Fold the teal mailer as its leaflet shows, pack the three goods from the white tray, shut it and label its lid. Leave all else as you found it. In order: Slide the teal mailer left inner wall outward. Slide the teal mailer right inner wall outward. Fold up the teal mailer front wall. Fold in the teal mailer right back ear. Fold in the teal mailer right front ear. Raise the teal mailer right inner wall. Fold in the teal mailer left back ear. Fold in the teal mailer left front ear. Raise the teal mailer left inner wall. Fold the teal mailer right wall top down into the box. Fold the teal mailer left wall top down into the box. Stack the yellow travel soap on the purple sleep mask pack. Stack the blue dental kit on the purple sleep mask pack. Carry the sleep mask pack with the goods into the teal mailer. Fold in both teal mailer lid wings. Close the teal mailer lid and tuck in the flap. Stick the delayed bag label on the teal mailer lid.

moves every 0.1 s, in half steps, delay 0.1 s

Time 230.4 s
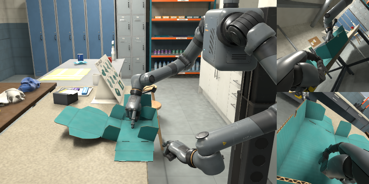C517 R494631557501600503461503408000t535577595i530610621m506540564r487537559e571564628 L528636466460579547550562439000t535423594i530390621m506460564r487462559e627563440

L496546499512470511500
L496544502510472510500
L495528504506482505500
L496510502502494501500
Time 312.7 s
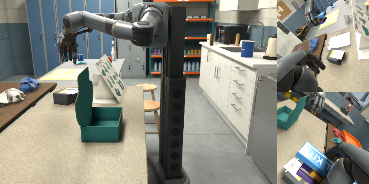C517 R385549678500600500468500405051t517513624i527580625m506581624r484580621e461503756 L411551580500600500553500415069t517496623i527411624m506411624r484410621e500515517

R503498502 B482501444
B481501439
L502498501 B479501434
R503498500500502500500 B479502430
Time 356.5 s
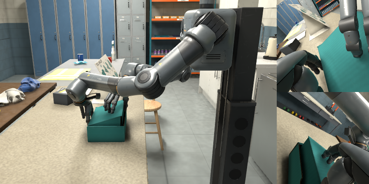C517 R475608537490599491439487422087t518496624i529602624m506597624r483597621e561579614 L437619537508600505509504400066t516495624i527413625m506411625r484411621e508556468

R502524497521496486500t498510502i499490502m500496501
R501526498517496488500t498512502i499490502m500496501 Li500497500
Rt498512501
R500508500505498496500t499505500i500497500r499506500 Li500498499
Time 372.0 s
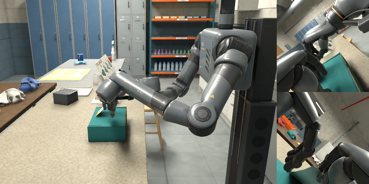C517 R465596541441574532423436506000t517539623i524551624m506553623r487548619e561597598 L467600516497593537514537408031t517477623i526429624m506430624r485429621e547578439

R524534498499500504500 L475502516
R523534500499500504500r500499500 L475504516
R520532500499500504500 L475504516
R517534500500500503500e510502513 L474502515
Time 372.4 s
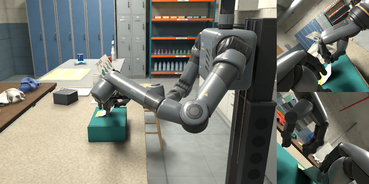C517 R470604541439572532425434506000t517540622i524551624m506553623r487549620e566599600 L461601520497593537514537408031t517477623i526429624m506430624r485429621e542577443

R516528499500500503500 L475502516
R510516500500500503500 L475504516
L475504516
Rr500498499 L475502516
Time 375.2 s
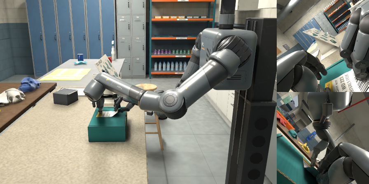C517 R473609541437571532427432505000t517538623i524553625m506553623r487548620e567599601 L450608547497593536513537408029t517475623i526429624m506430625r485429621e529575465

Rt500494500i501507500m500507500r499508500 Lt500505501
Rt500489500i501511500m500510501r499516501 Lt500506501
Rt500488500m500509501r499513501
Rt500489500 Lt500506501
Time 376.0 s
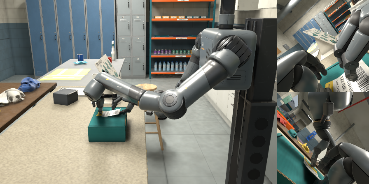C517 R472609541437571532427432505025t518524623i525565625m506565624r486565621e566599601 L450608548497593536513536408030t517476624i526429624m506430625r485429621e529575465

R496492499499500474500 Lt499507501
R494492501498500469500t499499501
R492494501500500467500t500504500e476492485 Lt499508501
R490494500500500467500t500506500e460484493
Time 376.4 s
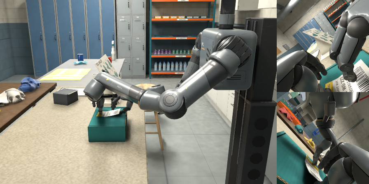C517 R472608541449580532417445506027t517521624i525565625m506565624r486566621e566599598 L450608548497593537513537408030t517476624i526429624m506430625r485429621e529575465

R492494501500500470500t500506500e461484495
R504496501500500480500
R517498500500500490500 Lt499508501
R524500501
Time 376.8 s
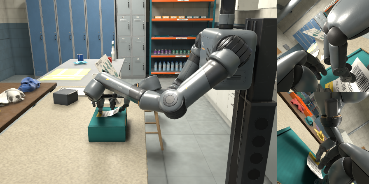C517 R473607541467589532407464506021t517528624i525565625m506565624r486566621e560597597 L450608548497593537513537408030t517476624i526429624m506430625r485429621e529575465

R526502499
R514502501 Lt500509501
hold
hold
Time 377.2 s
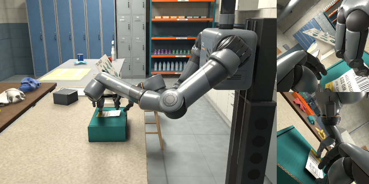C517 R478607541468589532407464506020t517528624i525565625m506565624r486566621e562598597 L450608548497593537513537408030t517476624i526429624m506430625r485429621e529575465

hold
hold
R497502500 Lt500509501
R496504499
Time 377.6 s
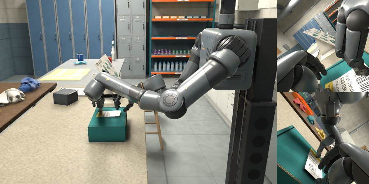C517 R478607541468589532407464506020t517528624i525565625m506565624r486566621e562598597 L450608548497593537513537408030t517477624i526429624m506430625r485429621e529575465

Lt500510501
hold
hold
R495484526497492498500e502496531
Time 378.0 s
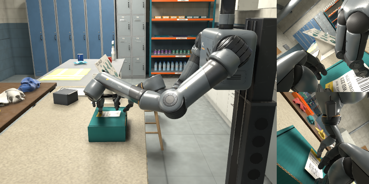C517 R477607541468589532407464506020t517528624i525565625m506565624r486566621e562598597 L450608548497593537513537408031t517477624i526429624m506430625r485429621e529575465

R490470553494484495500
R487478560490476493500
R485490554487472490500 Lt499510501
R483496550487470490500
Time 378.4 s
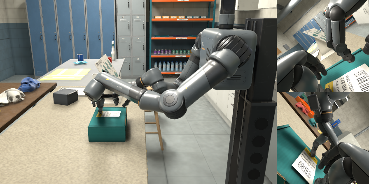C517 R476603551468592522405469495020t517528624i525565625m506565624r486566621e566596610 L450608548497593537513537408031t517477623i526429624m506430625r485429621e529575465

R479500547486466492500
R479502547484466491500
R479502547484466491500 L502514497
R478502549487466490500 L508498496
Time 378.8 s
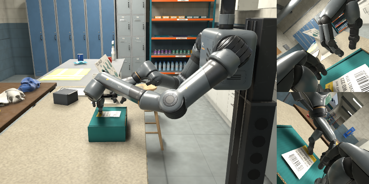C517 R472602560472596504407474474020t517528624i525565625m506565624r486566621e571591625 L450608548497593537513537408031t517477623i526429624m506430625r485429621e529575465

R477502550490466490500 L517484498
R475496554492466491500 L532482497
R474494561495464494500 L544488498502502501500t501496499
R471492566498462496500 L544500498t501492499
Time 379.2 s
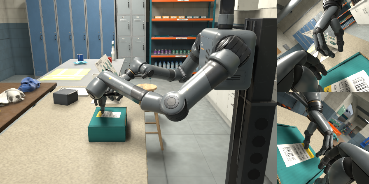C517 R466602572479597490415477452020t517528624i525565625m506565624r486566621e569580639 L456606548498593537513537408040t516486624i526429624m506430625r485429621e533578460

R467492570501462496500 L533508500
R463492572501462496500 L517518500
R466490565501464496500 L506522499t500498500
R480492540500478497500 L500514500
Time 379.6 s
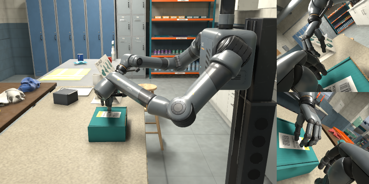C517 R459600588485598485431479430020t517528624i525565625m506565624r486566621e563566646 L461608548497593537512537408032t517478623i526429624m506430625r485429621e536581458

R496498512500492500500 L503502500
L517490500
L531478498
L542482497e522506471
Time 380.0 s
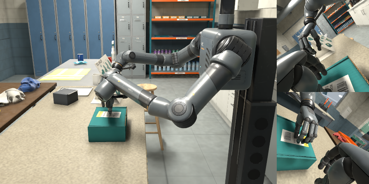C517 R458599591486598484436479426020t517528624i525565625m506565624r486566621e562565646 L464607548498593537512537408031t517477624i526429624m506430625r485429621e538582456

R501500498 L546498499
L532516501
L510522500
L500516500
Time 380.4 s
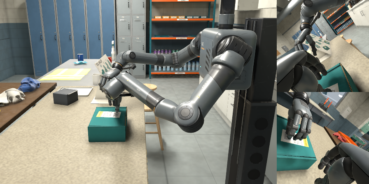C517 R458599591486598484436479426020t517528624i525565625m506565624r486566621e562565646 L471608548497593537512537408031t517477624i526429624m506430625r485429621e542584453

hold
hold
hold
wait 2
R503498500
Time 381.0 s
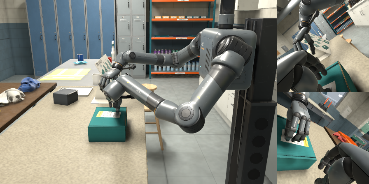C517 R458599591486598484436479426020t517528624i525565625m506565624r486566621e562565646 L471609547498593537512537408031t517477623i526429624m506430625r485429621e542584453

hold
hold
hold
L500472480t500508500i501494500m500494499r499494500
L500444457t500515500i501489500m500488499r499489500
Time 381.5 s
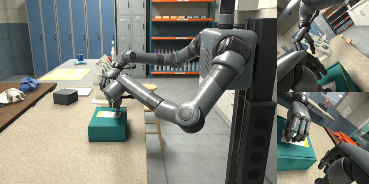C517 R458599591486598484436479426020t517528624i525565625m506565624r486566621e562565646 L471608547498593537512537408031t517477623i526429624m506429625r485429621e543583452

L499442434t500515500i501486500m500485500r499486500
L500454420
L500464410t500504500
L498468403
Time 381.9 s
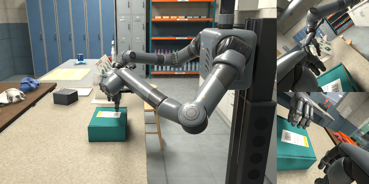C517 R458599591486598484436479426020t517528624i525565625m506565624r486566621e562565646 L471597532497593537512537408061t517492624i527415625m506414625r484415621e546580442

L497468400
L499468402
R500500500 L499470402
L499472409
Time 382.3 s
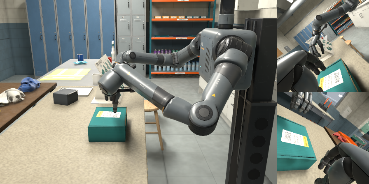C517 R458599591486598484436479426020t517528624i525565625m506565624r486566621e562565646 L471590510497593538512538408063t517493624i527414625m506414625r484414621e551575432

L498482443
hold
hold
hold
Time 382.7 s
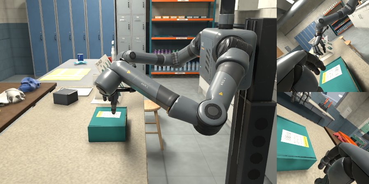C517 R458599590486598484436479426020t517528624i525565625m506565624r486566621e562565646 L471587500497593538512538408063t517493624i527414625m506414625r484414621e552574430

hold
hold
L501500498
hold
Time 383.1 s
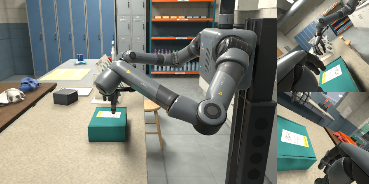C517 R458599591486598484436479426020t517528624i525565625m506565624r486566621e562565646 L471587500498593537512537408063t517493624i527414625m506414625r484414621e552574430

hold
hold
hold
hold
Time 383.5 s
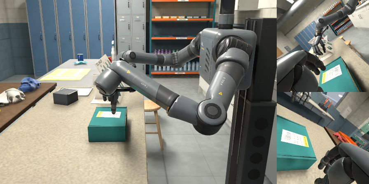C517 R458599591486598484436479426020t517528624i525565625m506565624r486566621e562565646 L471587500498593537512537408063t517493624i527414625m506414625r484414621e552574430

hold
hold
hold
hold
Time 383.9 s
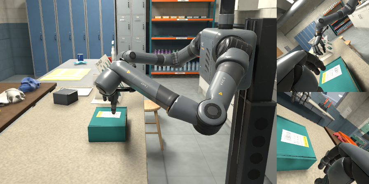C517 R458599591486598484436479426020t517528624i525565625m506565624r486566621e562565646 L471587500498593537512537408063t517493624i527414625m506414625r484414621e552574430

done
